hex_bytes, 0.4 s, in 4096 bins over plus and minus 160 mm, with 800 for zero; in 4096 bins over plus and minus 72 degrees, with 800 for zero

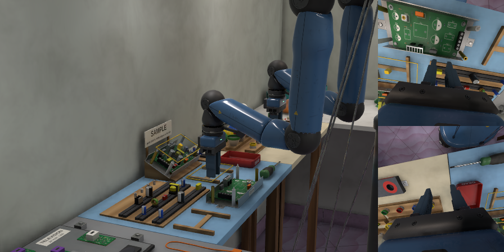R 323 531 2061, 0 100 0, -42 0 -91, 45. L 72 571 1684, 1 100 0, -43 0 -91, 24. Base. Camera 650, 0 24 97, 100 1 0

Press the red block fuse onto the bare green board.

800800800800800800849535B4B7E57F67F680EA3F800800800
